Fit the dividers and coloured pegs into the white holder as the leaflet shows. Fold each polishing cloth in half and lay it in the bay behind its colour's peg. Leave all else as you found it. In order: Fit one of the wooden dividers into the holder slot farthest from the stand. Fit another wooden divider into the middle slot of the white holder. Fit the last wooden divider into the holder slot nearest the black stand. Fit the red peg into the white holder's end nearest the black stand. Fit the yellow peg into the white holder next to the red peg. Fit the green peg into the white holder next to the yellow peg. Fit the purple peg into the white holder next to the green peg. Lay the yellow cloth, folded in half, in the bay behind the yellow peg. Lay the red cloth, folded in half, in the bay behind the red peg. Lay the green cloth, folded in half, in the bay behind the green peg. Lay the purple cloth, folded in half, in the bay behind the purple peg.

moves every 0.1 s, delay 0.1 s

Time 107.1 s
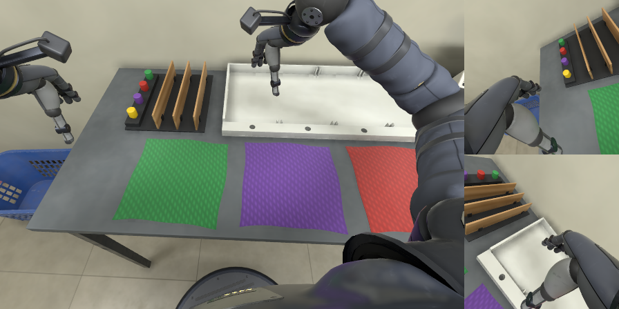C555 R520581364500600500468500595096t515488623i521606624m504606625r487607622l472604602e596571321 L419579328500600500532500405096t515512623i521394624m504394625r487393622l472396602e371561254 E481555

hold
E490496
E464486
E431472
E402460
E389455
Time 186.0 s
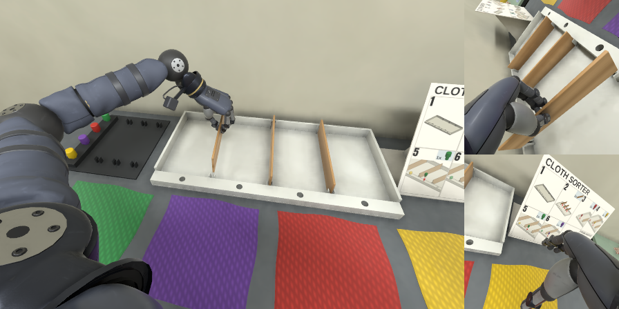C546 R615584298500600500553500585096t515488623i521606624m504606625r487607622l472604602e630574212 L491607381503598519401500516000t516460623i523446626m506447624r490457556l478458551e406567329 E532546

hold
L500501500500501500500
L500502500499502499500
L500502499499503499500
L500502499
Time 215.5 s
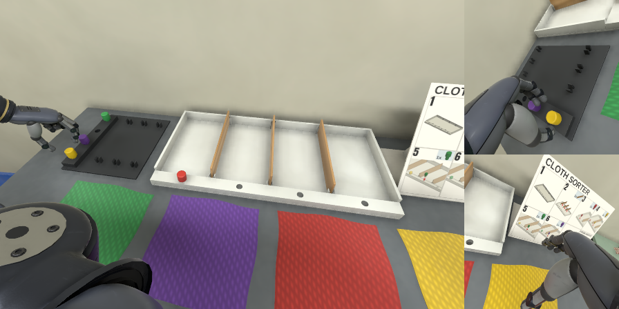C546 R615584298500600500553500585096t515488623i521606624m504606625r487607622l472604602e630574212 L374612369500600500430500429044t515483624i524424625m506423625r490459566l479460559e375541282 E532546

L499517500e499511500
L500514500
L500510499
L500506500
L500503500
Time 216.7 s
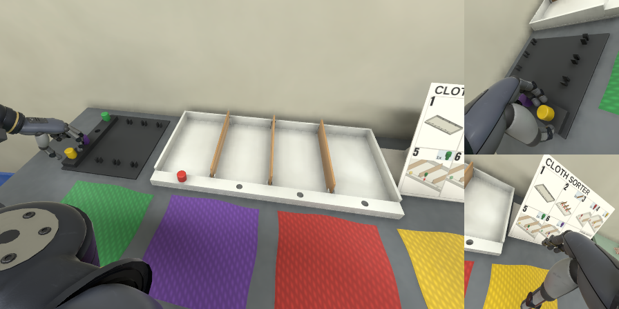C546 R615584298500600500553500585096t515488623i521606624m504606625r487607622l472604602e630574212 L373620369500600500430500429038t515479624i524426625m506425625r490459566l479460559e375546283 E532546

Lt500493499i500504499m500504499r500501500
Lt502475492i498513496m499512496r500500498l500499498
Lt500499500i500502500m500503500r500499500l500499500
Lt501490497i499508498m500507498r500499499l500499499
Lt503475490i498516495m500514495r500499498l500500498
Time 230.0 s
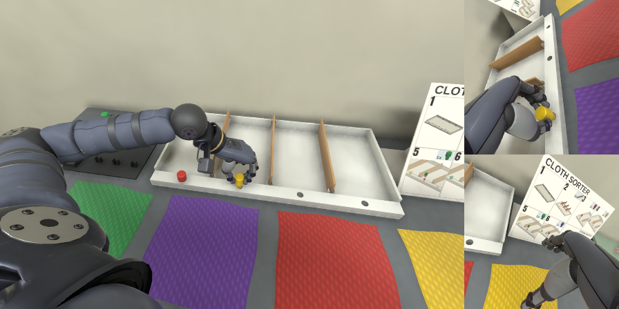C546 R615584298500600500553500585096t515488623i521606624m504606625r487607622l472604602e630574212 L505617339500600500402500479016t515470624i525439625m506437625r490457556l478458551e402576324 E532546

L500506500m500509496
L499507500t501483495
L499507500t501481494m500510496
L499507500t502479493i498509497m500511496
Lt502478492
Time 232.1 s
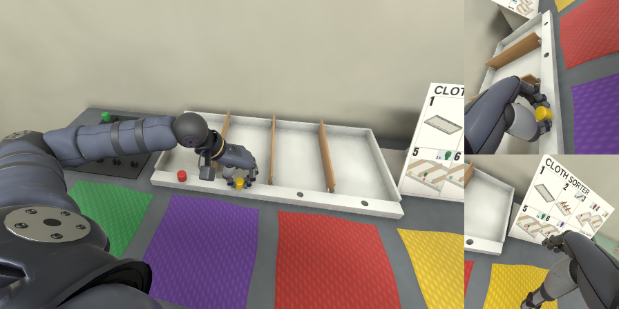C546 R615584299500600500553500585096t515488623i521606624m504606625r487607622l472604602e630574213 L505621339501600501402501479016t515470624i524440625m506437624r490457556l478458551e402578324 E532546

Lt500501500i500499500m500499500
L499501500t500502500i500498500m500498500
Lt500503500i500497500m500497500
Lt500504500i500496500m500496500
Lt500509500i500487500m500489500r500501502l501502502
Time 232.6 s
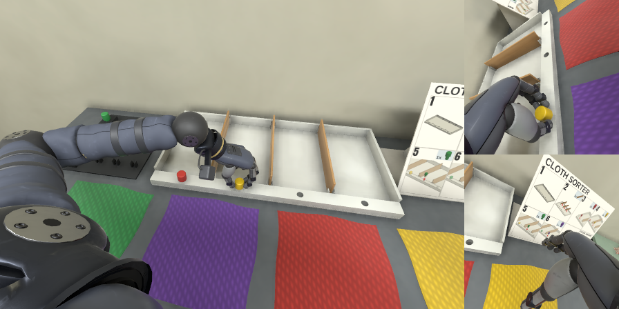C546 R615584298500600500553500585096t515488623i521606624m504606625r487607622l472604602e630574212 L505621339500600500402500479022t515472624i524437625m506434624r490457556l478458551e402577323 E532546

Li500489500m500491500r500502506l500501502
Lm500494501r500501504l501502506
Lr500501503l500501504
Lr500500502
Ll500500502
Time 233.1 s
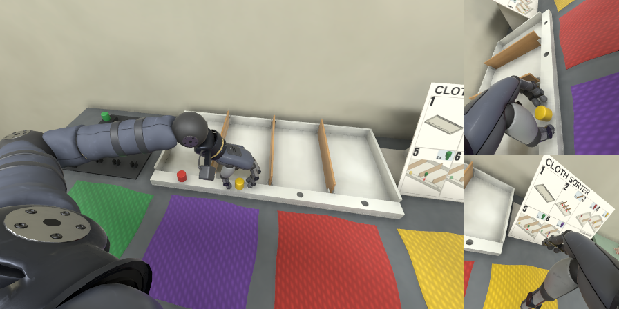C546 R615584298500600500553500585096t515488623i521606624m504606625r487607622l472604602e630574212 L505622339500600500402500479041t514481624i524425625m506424625r490459561l479460556e402577323 E532546

Lr500500502
Lr500500502
Ll500500502
L500499500r500500502
L500496500
L500492500m500501500r500501502
L500486500i499501500l501500500
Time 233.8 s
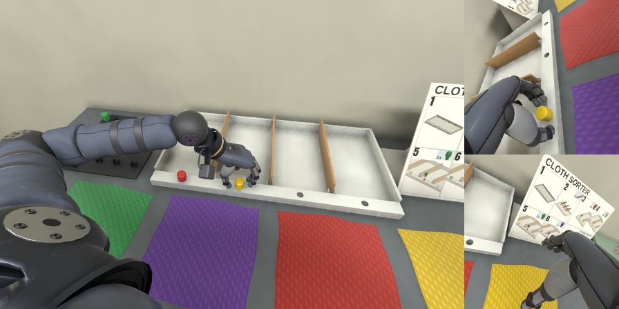C546 R615584298500600500553500585096t515488623i521606624m504606625r487607622l472604602e630574212 L505620339500600500402500479042t514481624i524424625m506424625r490459565l478461559e402577323 E532546

L500480500i499500500
L499477502t501495500i499502500m500502499r500500499
L498478505500501500500t501498500i500502500m500501500r499500500
L495483515501504500500t501493499i500503500m500504499r500500499
L492488526501507500500t500499500m501502500r500500501
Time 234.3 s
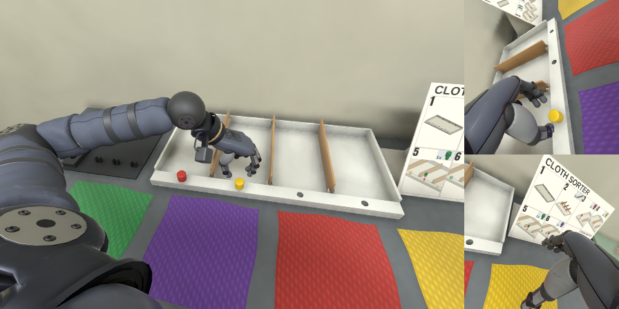C546 R615584298500600500553500585096t515488623i521606624m504606625r487607622l472604602e630574212 L504610341500600501402500480037t515479624i523426625m506426625r490460566l479461559e402574325 E532546

L489494535502509500500t500495500i500502500m500502500r500499500
L487498542502510500500t500501500r500500501
L485499545503511500500t500495500i500503500m500503500r500500499
L485499545503512500500t500501500i500502500m500502500r500501500
L485500545503512501500t500495500i500502500r500500499
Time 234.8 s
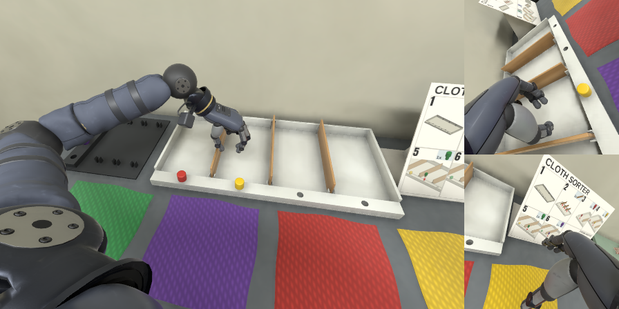C546 R615584298500600500553500585096t515488623i521606624m504606625r487607622l472604602e630574212 L497607362501600504400501498029t515474624i523430625m506430625r490460566l479461559e404574326 E532546

L486501543503511501500t500501500i500502500m500501500r500500501
L489503537503509500500t500495499m500502499r500499500e515502510
L491507528502507500500t499500500i500502500m500503500
L494513516502505500500t500494499i500503499m500503499r500500499
L498517506t500500501i500502500m500501501r499500500
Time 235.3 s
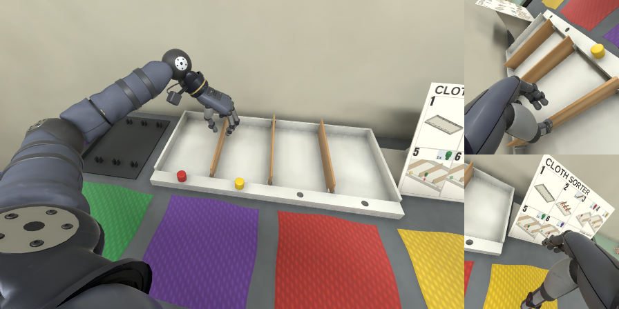C546 R615584298500600500553500585096t515488623i521606624m504606625r487607622l472604602e630574212 L491609382501600508401500515024t515472624i523432625m506433625r490459566l479461559e411576331 E532546

L500519502t501495499i500503499m500502499
L500517500t501487496i499507498m500506498r500500497l500500497
L500514500t500499500i500499500m500501500r500500501l500501500
L499509500t500494499i500502500m500503500r500500499l500500499
Lt501489496i500504499m500505498r500499498l500499498
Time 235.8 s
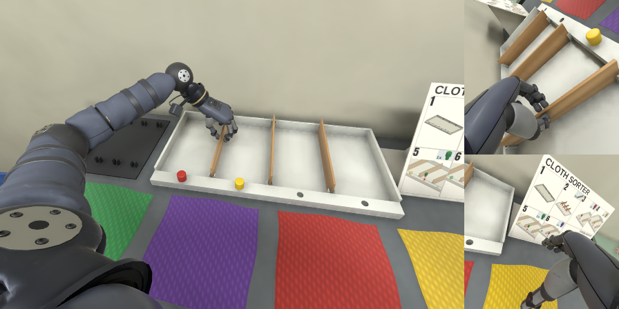C546 R615584298500600500553500585096t515488623i521606624m504606625r487607622l472604602e630574212 L491618382502600509401500516012t516464622i523437624m506437624r490460565l479461558e412579330 E532546

Lt501485495i499508498m500508497r500500497l501499497
Lt499510503i501497502m500497502r500500502l500500502
Lt499516504m500494503r500500502l500500502
Lt499518504i501494502m500493503r500500502l500500502
Lt500507501i500498500m500497501r500500501l500500501
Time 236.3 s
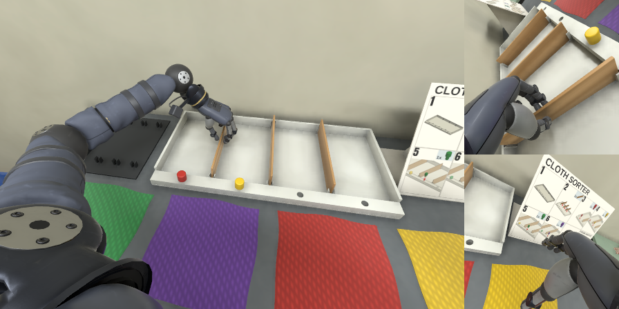C546 R615584298500600500553500585096t515488623i521606624m504606625r487607622l472604602e630574212 L491619382502600509401500516018t515470624i524436626m506436625r490460565l478460559e412579330 E532546

L501500500t500498500i500502500m500502500
L501500499t500494500
Lt500492500i500505500m500506500
Lt500494500i500506500m500505500
L500500500t500494500i500506500m500505500
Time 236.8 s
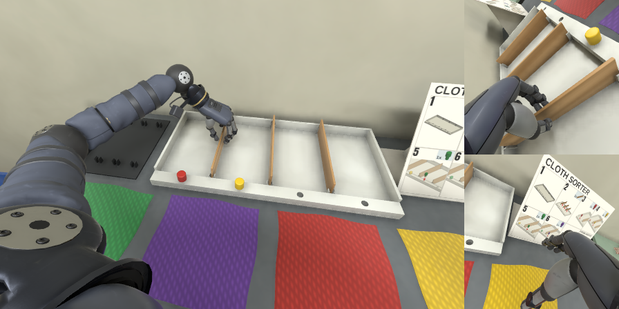C546 R615584298500600500553500585096t515488623i521606624m504606625r487607622l472604602e630574212 L491619382502600509401500516014t515468625i524438626m506439626r490460566l478460559e412579330 E532546

Lt500494500i500506500m500506500
Lt500494500i500507500m500505500
Lt500494500i500507500m500506500
Lt500497499i499503499m500501499
Lt500496498m500501499r500500499l501500499
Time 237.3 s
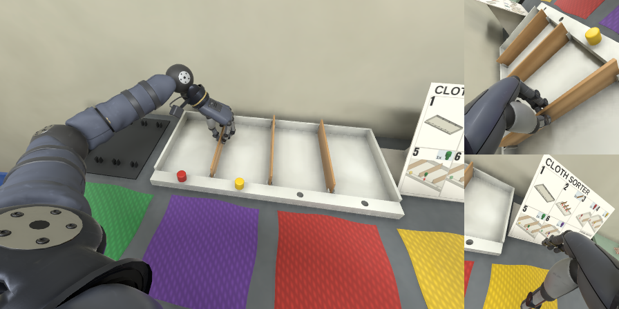C546 R615584298500600500553500585096t515488623i521606624m504606625r487607622l472604602e630574212 L491619382502600509401500516003t515463626i525445627m506445626r490460566l478460559e412579330 E532546

Lr500500498
Ll501500498
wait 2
L500499500
L500498500
L500497500
L500497500
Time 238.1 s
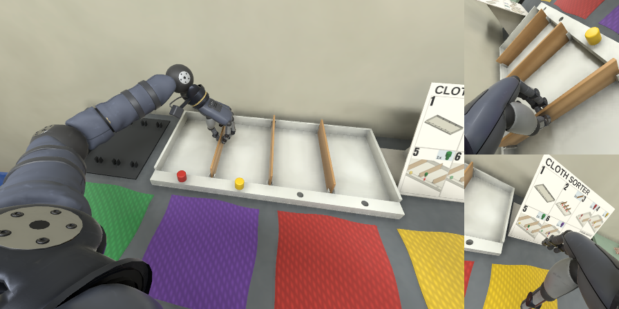C546 R615584298500600500553500585096t515488623i521606624m504606625r487607622l472604602e630574212 L491619382502600509401500516003t515463625i524445626m506444626r490460564l479460557e412579330 E532546

L500496500
hold
L500497499
hold
L500498500
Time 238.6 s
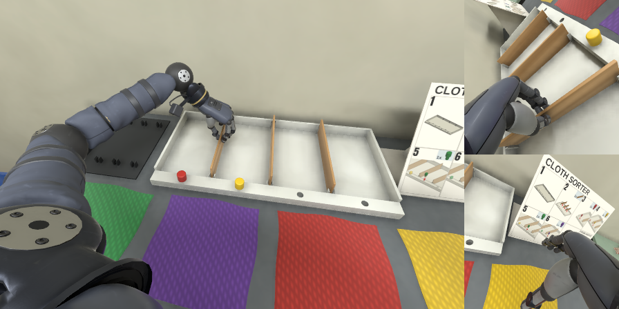C546 R615584298500600500553500585096t515488623i521606624m504606625r487607622l472604602e630574212 L491617382502600509401500516003t515463625i524445626m506444626r490460564l479460557e412579330 E532546

hold
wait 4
L500498499t500498500i500501500m500501500
Lt500499500i500499500m500501500
L500498500t500501500i500498500m500498500
L500498500t500503500i500497500m500497500
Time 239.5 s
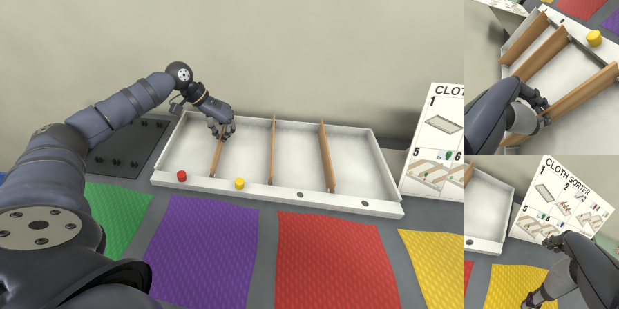C546 R615584298500600500553500585096t515488623i521606624m504606625r487607622l472604602e630574212 L491617382502600509401500516004t515463625i524444626m506444626r490460564l479460557e412579330 E532546

L500496500t500500499i500500499m500499500
L500493500t500501500i500499500m500499500
L501489500t500507500i500493500m500493500r500500501l500500501
L502485499t500507500i500491500m500492499
L508484498r500500502l500500502
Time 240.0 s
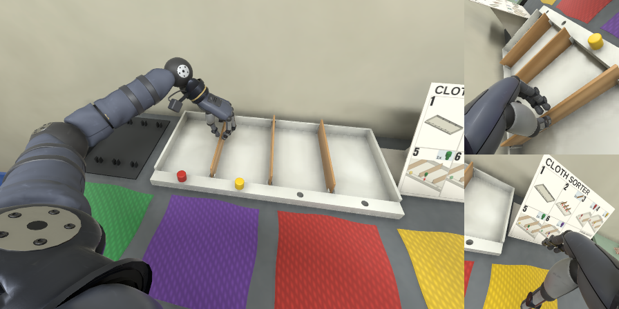C546 R615584298500600500553500585096t515488623i521606624m504606625r487607622l472604602e630574212 L491614382502600509401500516009t515466625i524441626m506441626r490460564l479460558e412578331 E532546

L517487497t500503500
L528492495t500502500m500498500
L537497494
L542499493
L544500493
